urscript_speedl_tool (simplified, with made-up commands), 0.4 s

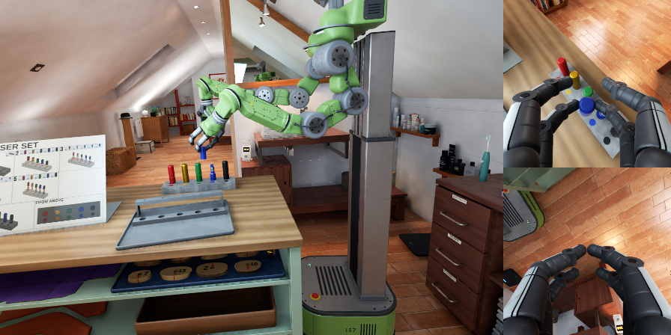R -230 194 1513, 2 99 11, -91 -3 42, 0, tips 18 -8 146, 18 8 147, -18 20 147, -18 -20 147. L -213 183 1096, -59 68 44, 61 1 80, 37, tips 18 26 147, 18 -26 147, -18 -17 147, -18 18 148. Base. Camera 369, -2 25 97, 100 7 0

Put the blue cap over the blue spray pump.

right: speedl(in_tool([0.000, 0.000, 0.000, 0.00, 0.00, 0.00]), a=5)
right: rq_move(255)
right: set_thumb([0.000, 0.000, 0.000])
right: set_index([0.000, 0.000, 0.000])
right: set_middle([0.000, 0.000, 0.000])
right: set_ring([0.000, 0.000, 0.000])
left: speedl(in_tool([-0.025, 0.063, 0.048, -0.09, 0.04, 0.10]), a=5)
left: rq_move(181)
left: set_thumb([0.000, 0.000, 0.000])
left: set_index([0.000, 0.000, 0.000])
left: set_middle([0.000, 0.000, 0.000])
left: set_ring([0.000, 0.000, 0.000])
set_base([0.000, 0.000, 0.000])
